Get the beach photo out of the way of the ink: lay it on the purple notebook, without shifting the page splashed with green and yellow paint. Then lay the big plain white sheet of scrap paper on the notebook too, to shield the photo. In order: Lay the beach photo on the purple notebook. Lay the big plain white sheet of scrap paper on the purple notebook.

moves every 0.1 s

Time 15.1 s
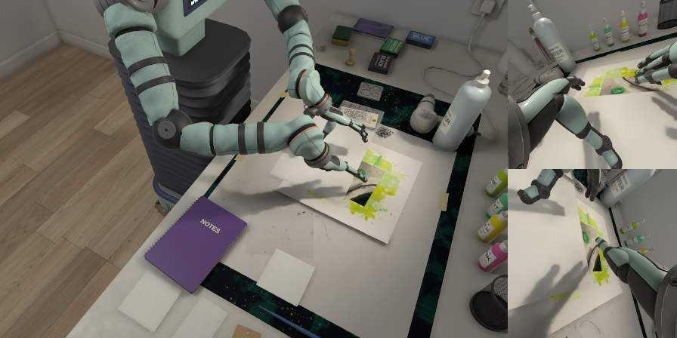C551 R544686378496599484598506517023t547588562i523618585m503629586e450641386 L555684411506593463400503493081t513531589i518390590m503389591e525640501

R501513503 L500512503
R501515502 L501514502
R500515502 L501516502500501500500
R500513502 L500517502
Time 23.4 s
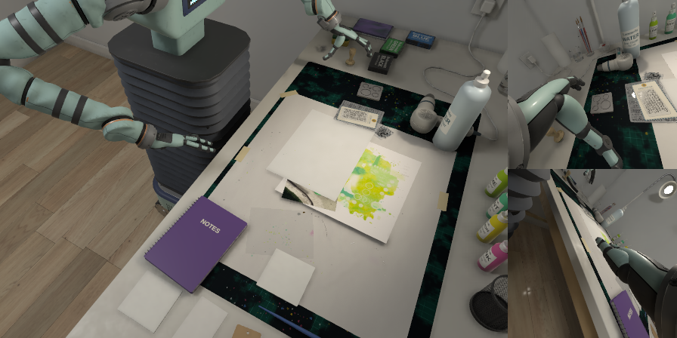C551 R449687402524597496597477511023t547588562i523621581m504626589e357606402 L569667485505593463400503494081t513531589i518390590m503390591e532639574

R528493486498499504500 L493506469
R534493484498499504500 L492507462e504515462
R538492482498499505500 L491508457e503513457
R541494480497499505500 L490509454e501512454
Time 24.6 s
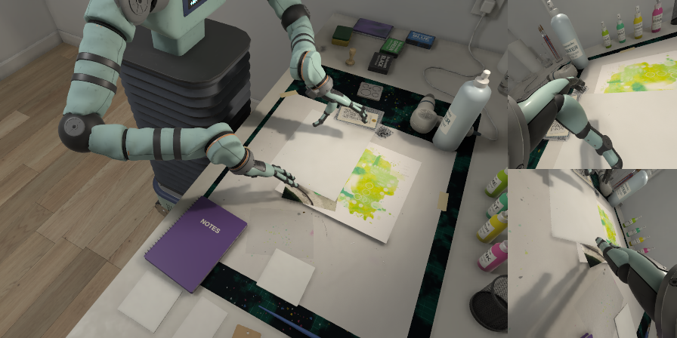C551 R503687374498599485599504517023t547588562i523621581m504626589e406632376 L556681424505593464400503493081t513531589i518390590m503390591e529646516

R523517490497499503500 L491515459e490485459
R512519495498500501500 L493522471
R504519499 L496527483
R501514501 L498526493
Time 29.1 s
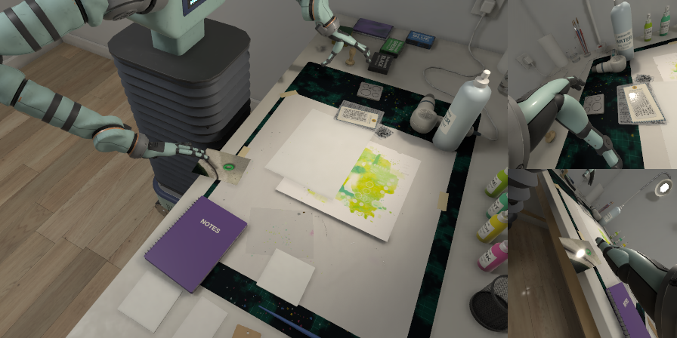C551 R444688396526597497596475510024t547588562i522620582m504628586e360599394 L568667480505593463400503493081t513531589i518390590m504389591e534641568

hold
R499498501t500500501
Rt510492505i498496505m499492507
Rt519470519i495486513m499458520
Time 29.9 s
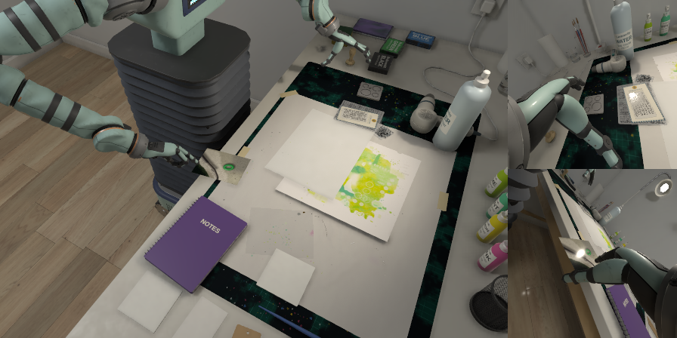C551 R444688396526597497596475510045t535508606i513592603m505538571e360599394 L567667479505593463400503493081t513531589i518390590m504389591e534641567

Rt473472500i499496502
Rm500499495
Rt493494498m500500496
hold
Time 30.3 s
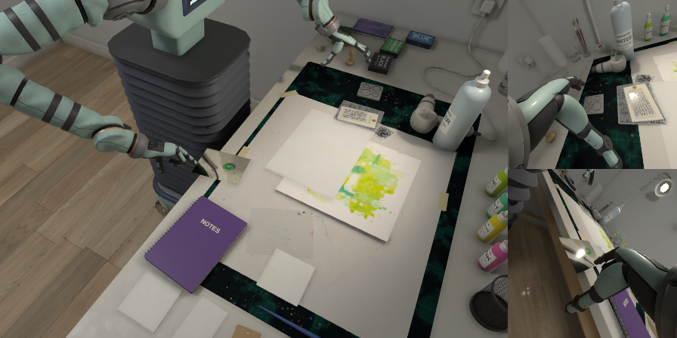C551 R444688396526597497596475510060t516490604i513589604m505537564e360599394 L567667479505593463400503493081t513531589i518390590m504389591e534641567

hold
hold
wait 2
R501499504500502497500t499510501i500490502
R502499507499504495500t499515501i500484502
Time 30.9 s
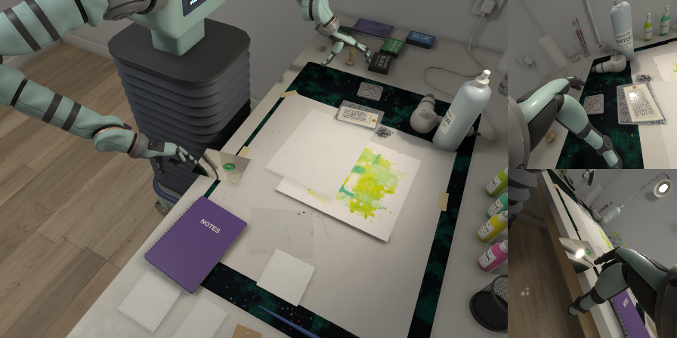C551 R444688396527596497596473509058t513492604i513587604m505537563e359600396 L567667479505593463400503493081t513531589i518390590m504389591e534641567

R502498510498505493500t500515501i500484501
R502498513499506490500t500512500i500489500
R503499515499508488500t500512500i500490500
R504499516498509487500t500513500i500488500
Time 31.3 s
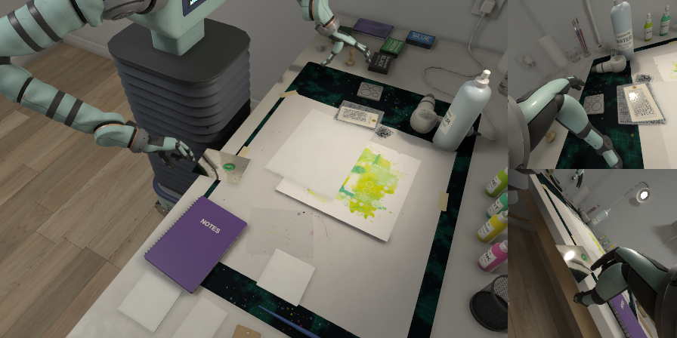C551 R446688401540591491592460500032t513509605i513570606m505537563e353609409 L567667479505593463400503493081t513531589i518390590m504389591e534641567

R504499518498510486500t500512500i500488500
R505499518498510486500t501508499i501492499m500500499
R505499518498510486500t500498500i500498500
R505500518498510485500t500501500i500499500
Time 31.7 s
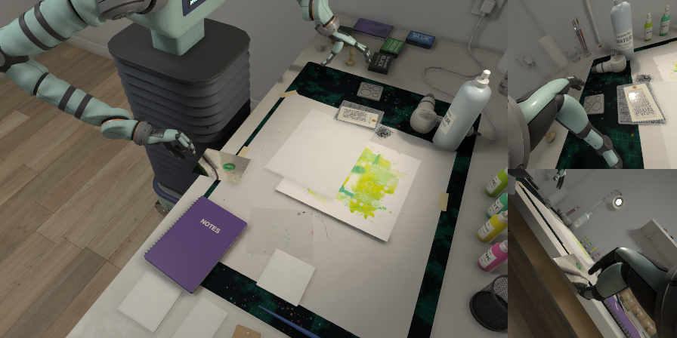C551 R449688408556580480580441488016t513519604i513559605m505537562e351619428 L567667480505593463400503493081t513531589i518390590m504389591e534641567

R505502517498510485500t501510498i501489498m500500499
R505506516498509486500t500501500i500499500m500500501
R503511512498509486500t500508498i500492498m500499500
R502514507499510486500t499497501i499505501m500500501
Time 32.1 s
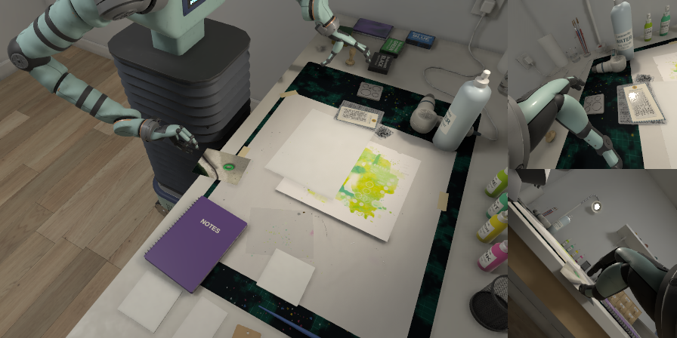C551 R451690415569565468562424480010t513523604i514555605m505537562e355629442 L567667480505593463400503493081t513531589i518390590m504389591e534641567

R503514503499509487500
R505513499499508489500
R511509494499505493500
R516505491499502497500t500499500
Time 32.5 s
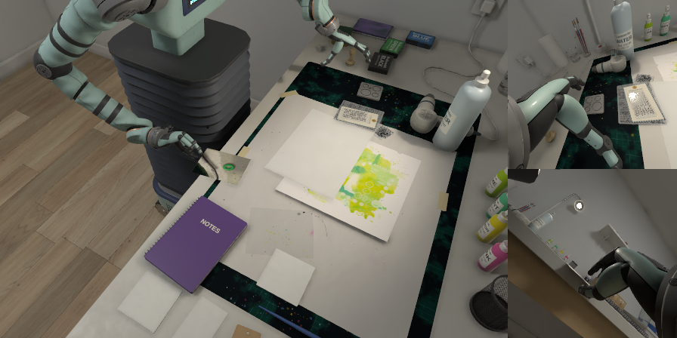C551 R455696414575552459546415475014t513521605i513558605m505537563e363640446 L567667480505593463400503493081t513531589i518390590m504389591e534642567

R515502491500501499500
R511499493
R505498497e502502495
hold
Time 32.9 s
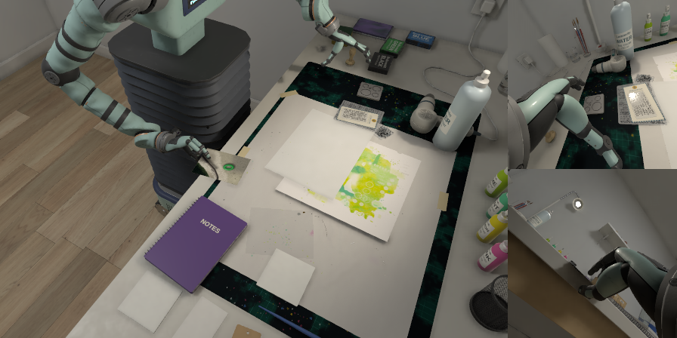C551 R460696411575551458545414475014t513521604i513558605m505537563e366643445 L568667480505593463400503493081t513531589i518390590m504389591e534641567

hold
R500499500
Rt500503500i500497500
R499497500t500505500i500495500
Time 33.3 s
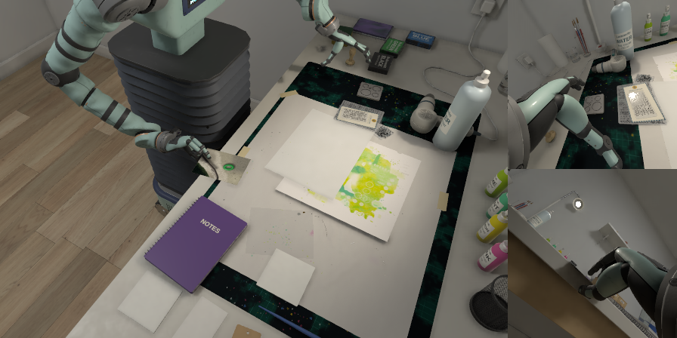C551 R460696411575551458545414475013t513522604i513557606m505537563e366643445 L567667480505593463400503493081t513531589i518390590m504389591e534641567

R499496500t500505500i500495500
R500495500t500505500i500494500
R500495500t500504500i500494500
R499495500t500504500i500494500
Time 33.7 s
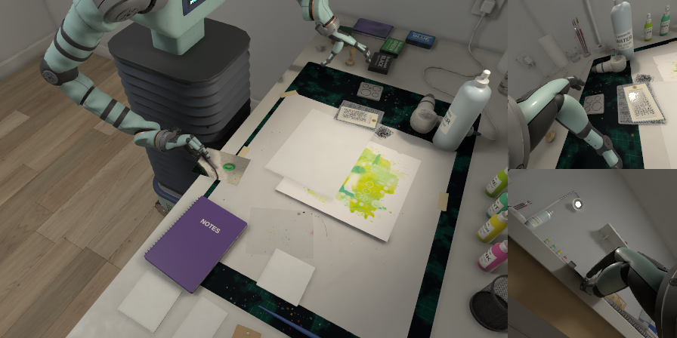C551 R460695411575552458545414475004t513527605i513550606m505537563e365642445 L567667480505593463400503493081t513531589i518390590m504389591e534641567

R499495500t500504500i501494500
R499495501t500505500i501494500
R499495501t500505500i501494499
R500495500t500505500i501494499
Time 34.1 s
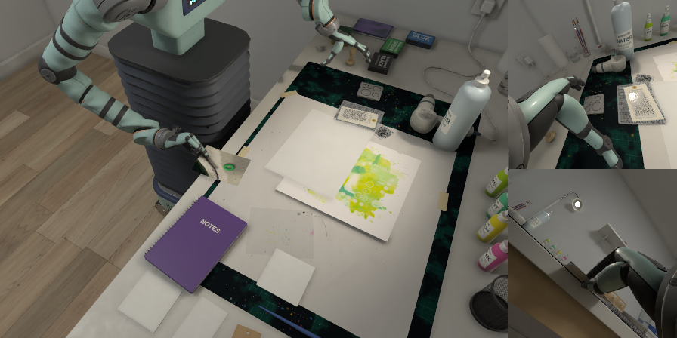C551 R460693411575552458545414475000t513532605i514544606m505537563e364641445 L567667480505593463400503493081t513531589i518390590m504389591e534641567

R500495500t500505500i501494498
R500495500t500506500
R500494500t500507499
R499489500t500506499i500498500
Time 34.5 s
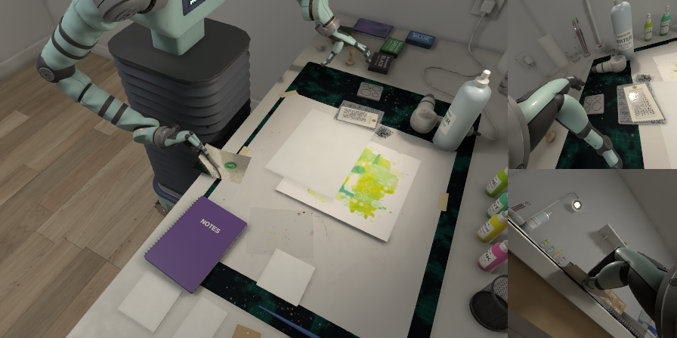C551 R460691411575552458545414475000t513534606i514544606m505537563e364640445 L567667480505593463400503493081t513531589i518390590m504389591e534641567

R499483500t501510496i501491497m500500499
R499477501500501500500t502516494i503485494m500500497
R500471500500502500500t502521492i503481492
R499466493500503500500m500500497
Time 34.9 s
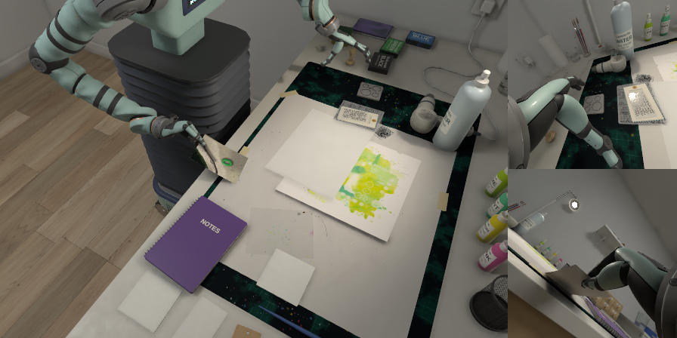C551 R460680410574552457545415473000t513533606i514542605m505537560e360636448 L567667480505593463400503493081t513531589i518390590m504389591e534641567

R497464485500504499500t502523492i504482492m500500497
R496473473500505499500
R495486461500506500500m500500497
R494493455499506500500
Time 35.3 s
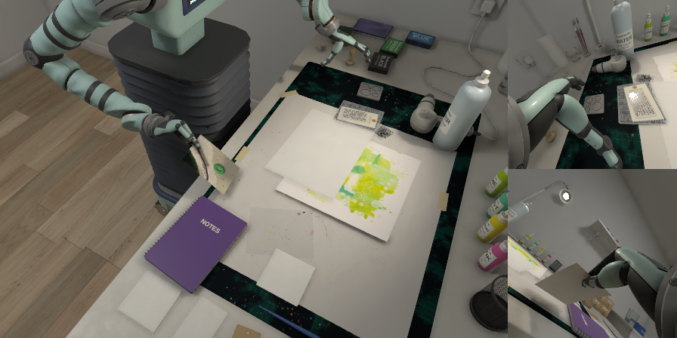C551 R458670396570552452543415470000t512534606i514543606m505537557e358632449 L567667480505593463400503493081t513531589i518390590m504389591e534641567

R493497454499506500500m500500497
R493499454500506500500
R493500454500507500500m500500498
R493499454500507500500m500501498
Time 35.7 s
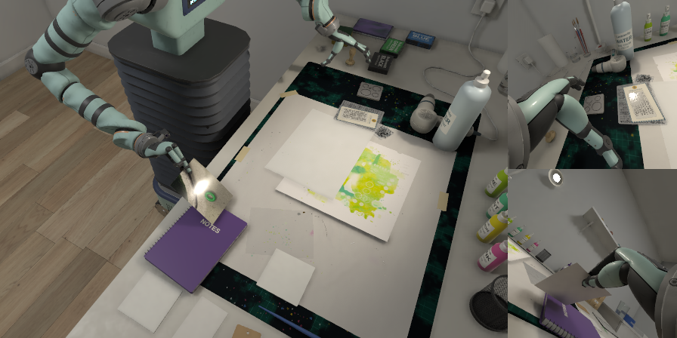C551 R455670376566552446540415467000t512535606i514544606m505537554e360636442 L567667480505593463400503493081t513531589i518390590m504389591e534641567

R493499455500506500500
R494501458500506500500
R495503462500505500500e508508482
R495507471500504501500e507507483
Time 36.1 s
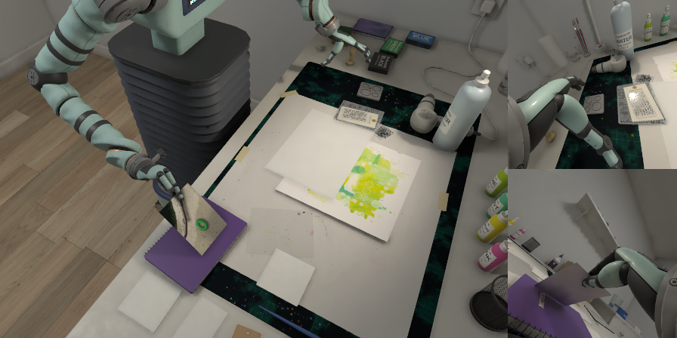C551 R452671358562552441538415464000t512535606i514544606m505538553e363640433 L567667480505593463400503493081t513531589i518390590m504389591e534641568

R496511479500504501500e507507489
R498511488
R499509496
R499505500
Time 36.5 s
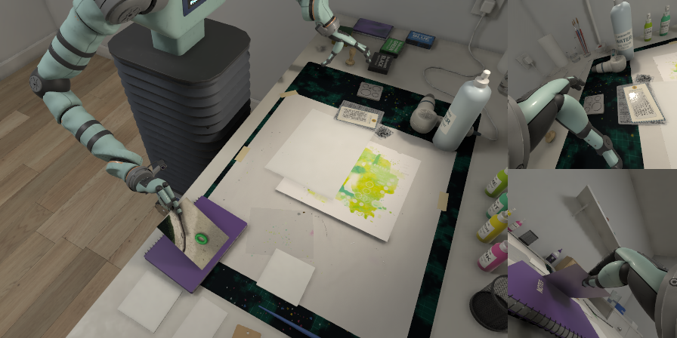C551 R451677353560553440537415463000t512535606i514544606m505538553e365642429 L567667479505593463400503493081t513531589i518390590m504389591e534642567

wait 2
Rt502521492i504481491
Rt501513495i502488495m500499502
R499499501t501498498i500502499m500500505
Rt500488499i499512500m500498507
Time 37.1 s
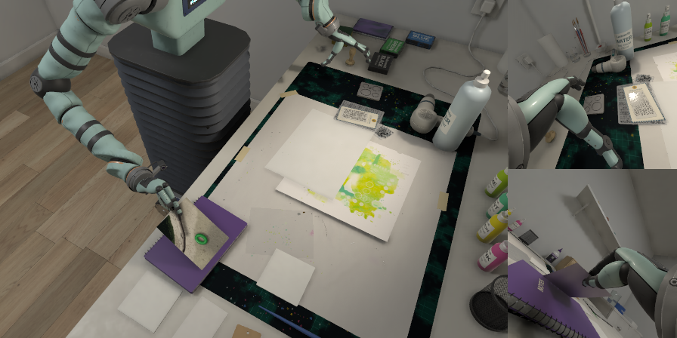C551 R451677353560553440537415463000t512535605i514544606m505537555e366642429 L567667480505593463400503493081t513531589i518390590m504389591e534642567

R500499500t500486499i499513500m500499507
Rt500487500i499513500m500499504
Rt500494500i499505500
R499498501i500501500m500501501
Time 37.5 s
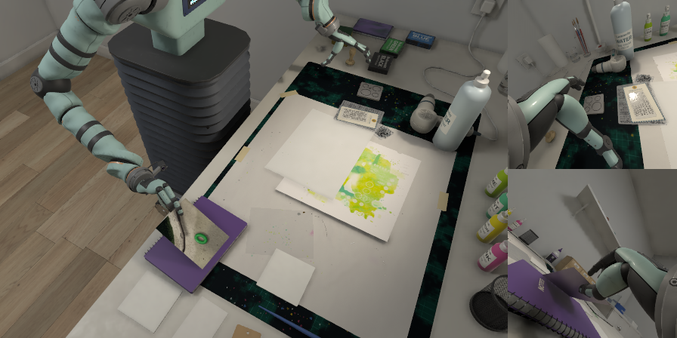C551 R451677353560553440537415463012t512522605i513557605m505536561e366642429 L567667480505593463400503493081t513531589i518390590m504389591e534642567

hold
R499496501
R498494502
R497493504
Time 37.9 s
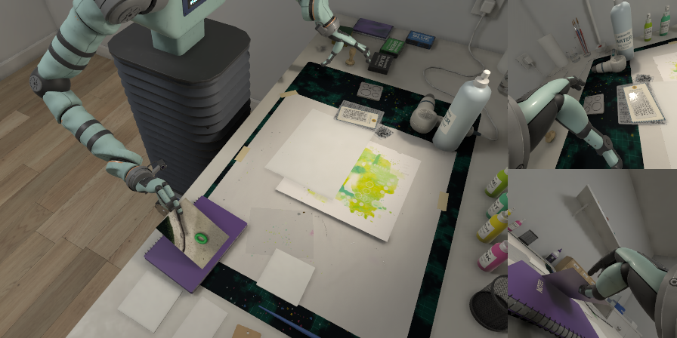C551 R451676353560553440537415463013t513521605i513557606m505537562e365642430 L567667479505593463400503493081t513531589i518390590m504389591e534642567

R496492505
R494489506
R492488507
R490487510
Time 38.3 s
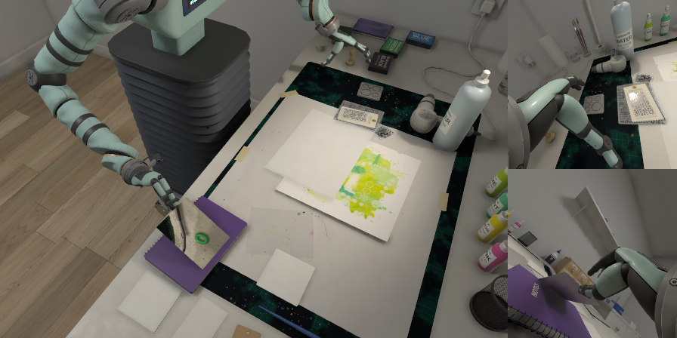C551 R449672356560553440538415463013t513521605i513557606m505537562e362639433 L567667480505593463400503493081t513531589i518390590m504389591e534642567

R488486514
R486486521501498500500
R489487528501496501500
R506493530501493503500
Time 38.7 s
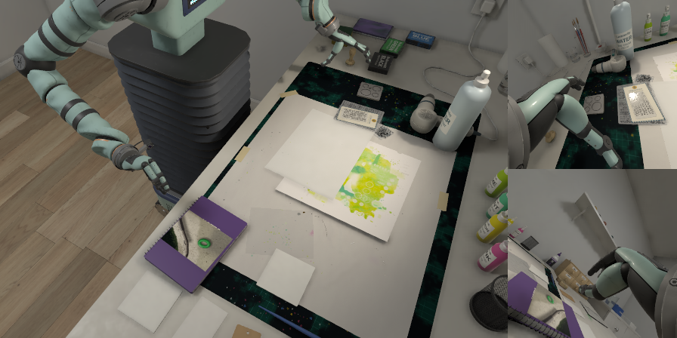C551 R444667365561554442539416463013t513521605i513557606m505537562e356631439 L567667480505593463400503493081t513531589i518390590m504389591e534642567

R524498530502491504500
R535502527502490505500
R539504524502490505500
R539504523502490505500 L500499501
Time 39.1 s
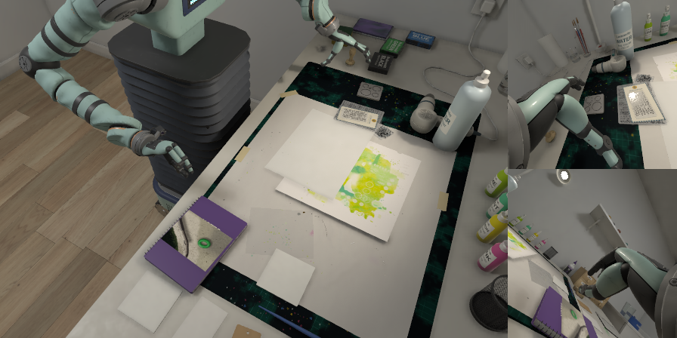C551 R458668377564560452550420466013t513521605i513557606m505537562e359635440 L567667480505593463400503493081t513531589i518390590m504389591e534642567

R539504523502490505500
R540504523502489505500
R540504524503489505500
R539505524503490505500
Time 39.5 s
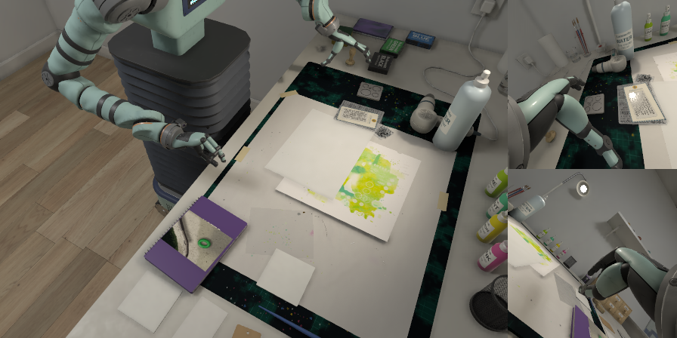C551 R476671388565567464561426472013t513521605i513557606m505537562e369646441 L567667480505593463400503493081t513531589i518390590m504389591e534641568

R539505523502490505500
R540504523502490505500 L499498500
R539504523503490505500
R539504524503490505500
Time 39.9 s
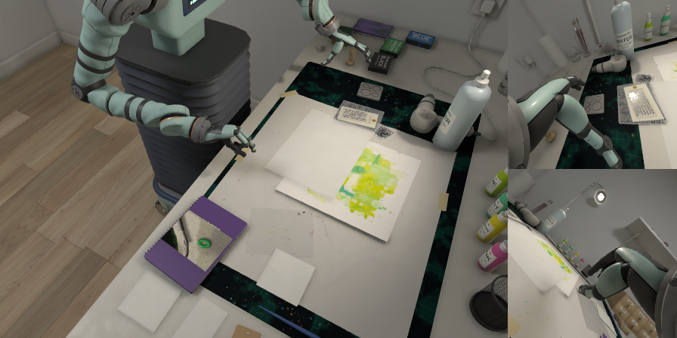C551 R494674398564573477570431480013t513521605i513557606m505537562e383657443 L568667480505593463400503493081t513531589i518390590m504389591e534642568

R539503523503490505500
R538503523502490505500e530513481
R536503522502490504500e526510472
R531503518502492504500e525508479
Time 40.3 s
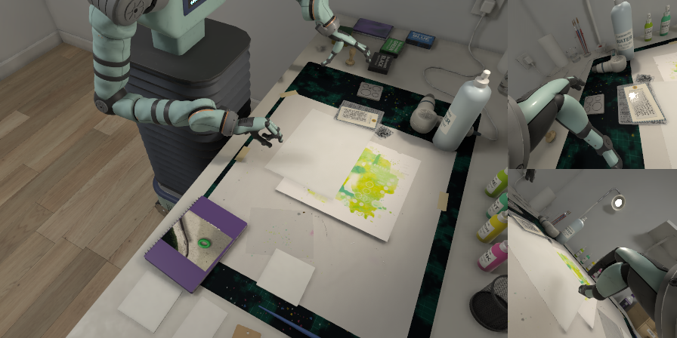C551 R511676409562578489577437489013t513521605i513557606m505537562e397663437 L568667480505593463400503493081t513531589i518390590m504389591e534641568

R526503515502493503500e523506483
R519501512502495502500e517503483
R513500509501496502500
R506499505
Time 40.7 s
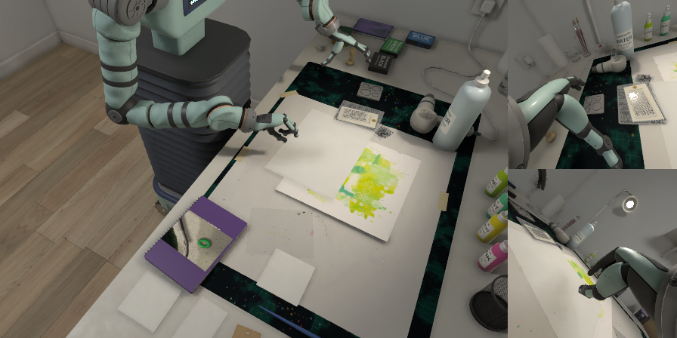C551 R520677414559580495580441493013t513521605i513557606m505537562e405665430 L568667480505593463400503493081t513531589i518390590m504389591e534641568

R501499501
hold
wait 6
Rt504502500i500503500m500500501
Rt524513497i500519500m499502515
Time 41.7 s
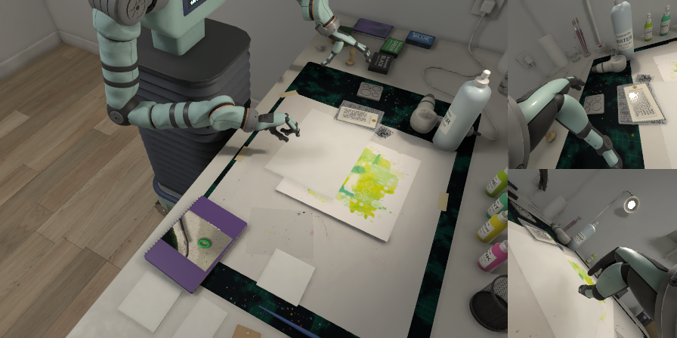C551 R521678414559581496581441494013t513521605i513557606m505537562e406665430 L567667480505593463400503493081t513531589i518390590m504389591e534641568

Rt540529487i500541493m498522538
Rt540544473i508555480m497566538
Rt519551464i506544478m499584514
Rt496543466i508526482m500573487
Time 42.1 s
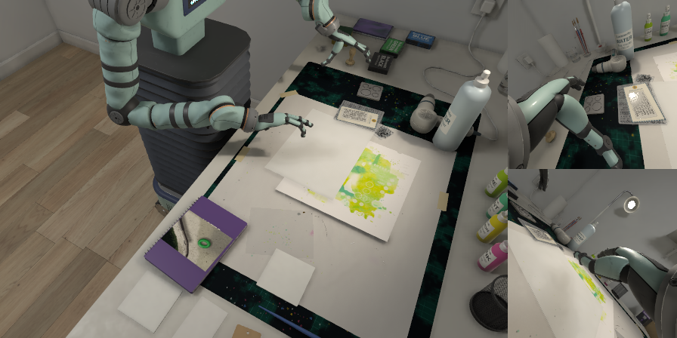C551 R521678414559581496581441494023t556552589i516603596m503573606e406665430 L567667480505593463400503493081t513531589i518390590m504389591e534641568

Rt488526480
Rt495508492i502500500m501512489
Rt497496503i496481515m500484510
Rt495483510i492454524m500440516
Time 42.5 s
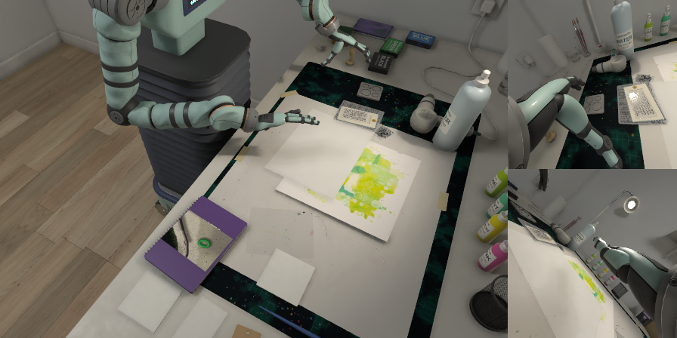C551 R521678414559581496581441494023t550584563i520615588m504624590e406665430 L567667480505593463400503493081t513531589i518390590m504389591e534641568

Rt485471511i493437520m501415489
Rt476463503i497441508m502429466
Rt474467496i500463500m502464462
Rt482478496
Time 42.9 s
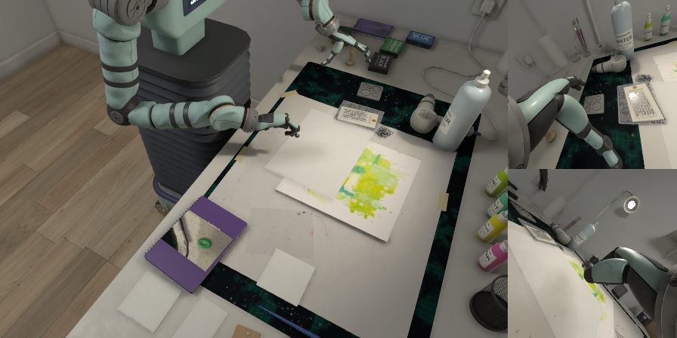C551 R521678414559581496581441494000t529550572i514549607m505538572e406665430 L567667480505593463400503493081t513531589i518390590m504389591e534641568

Rt491489496m500498493
Rt497496498i500497499m500500495
R499502500t498498498i500496499
R499509500
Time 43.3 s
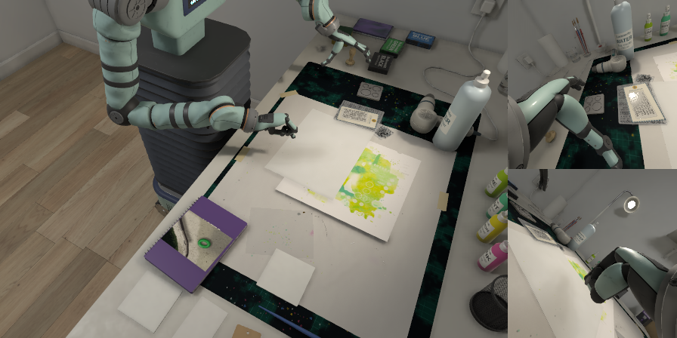C551 R521678414559581496581441494000t520538569i514542605m505537563e406665430 L567667480505593463400503493081t513531589i518390590m504389591e534641568

R499517501t499499499
R499523501t499499499i500499500
R499523501
R499521501t499500500
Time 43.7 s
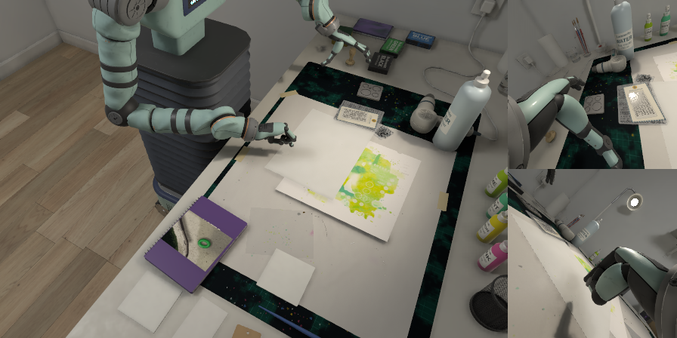C551 R521688415559581496580441494000t518537567i514540605m505537562e405665428 L567667480505593463400503493081t513531589i518390590m504389591e534641568

R499517500
R499512500
R496507500
R489502499
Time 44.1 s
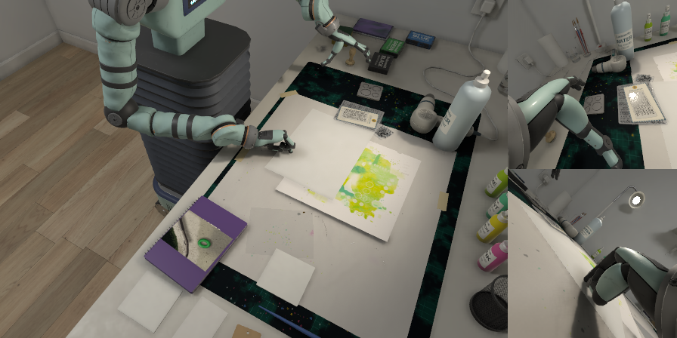C551 R521694415559580496580441494000t517537568i514542605m505537562e404664427 L567667480505593463400503493081t513531589i518390590m504389591e534641568

R481501497
R474501495
R469500495i501496499
R464500494
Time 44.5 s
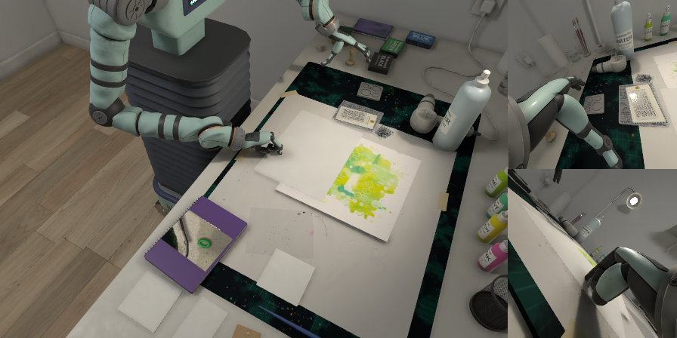C551 R512694414559581496580441494000t517537568i514545606m505537562e394661425 L568667480505593463400503493081t513531589i518390590m504389591e534641568

R464500494i501495499
R467501495i501494498
R474501497i501494498
R480500498
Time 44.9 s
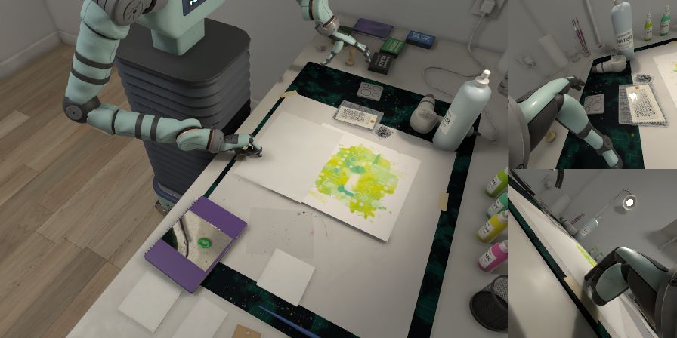C551 R497694411559581496580441494000t517537568i514544606m505537562e382654421 L567667480505593463400503493081t513531589i518390590m504389591e534641568

R488497498i500494498
R496491499i500494498
R507486501i501494498
R518486504i500499500
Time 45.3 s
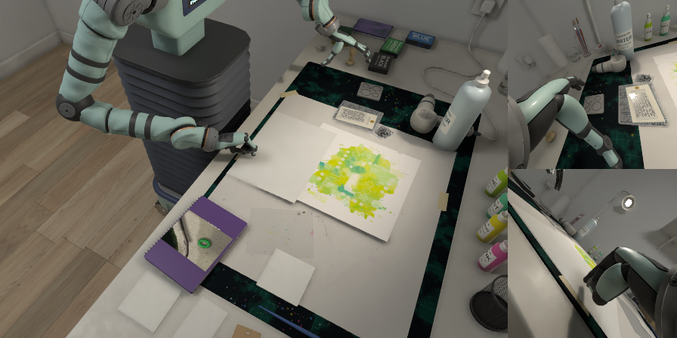C551 R495691411559581496581441494000t517537568i515538604m505537562e380653421 L567667480505593463400503493081t513531589i518390590m504389591e534641568

R527489505i500502501
R531493505
R529496505
R524497505
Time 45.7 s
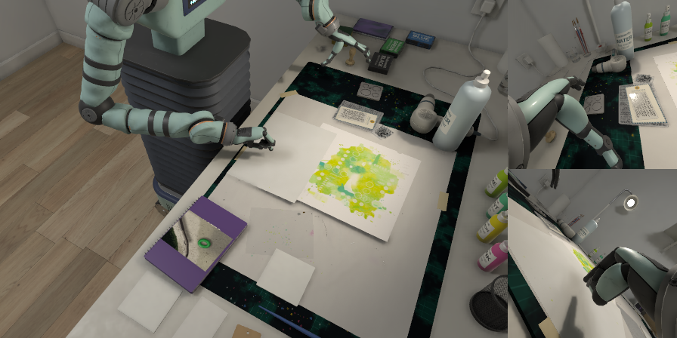C551 R508688413559581496581441494000t517537568i515540605m505537562e392660425 L568667480505593463400503493081t513531589i518390590m504389591e534641568

R515497503
R505498501
hold
hold
